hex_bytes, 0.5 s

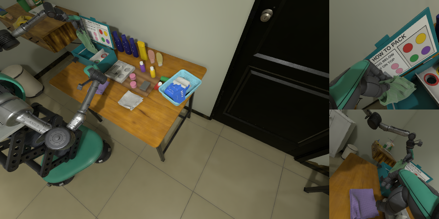R -497 676 654, -28 91 32, -60 -43 68, 40, tips 15 20 124, 21 74 125, 4 75 125, -12 75 122, -27 77 109. L -637 605 1049, 2 100 4, -53 4 -85, 0, tips 16 -38 125, 22 -51 126, 3 -46 125, -13 -47 122, -28 -48 109. Base. Camera 1528, -6 86 51, 100 7 0

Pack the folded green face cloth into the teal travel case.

80080080080080080096180080080080080080080080080080080080080080080080894F9127C9808802FFF800800800800800800800800800800800800800800800800800800
